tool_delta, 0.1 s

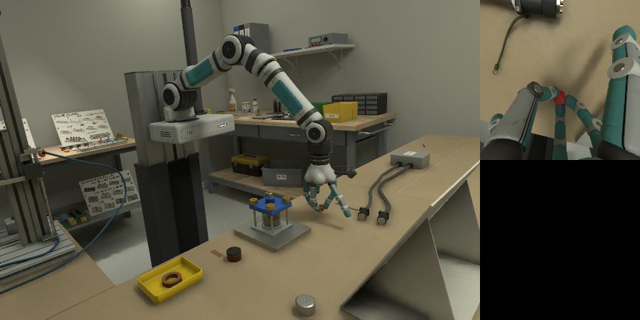R 236 425 966, 0 100 0, -98 0 -19, 16, tips 0 -14 145, 108 -35 134, 9 13 146, -10 14 146, -108 -35 133. Camera 465, -2 25 97, 100 8 0

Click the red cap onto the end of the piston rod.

R507528458500500500485t500529477i494502505m483476480r516477481l506502505
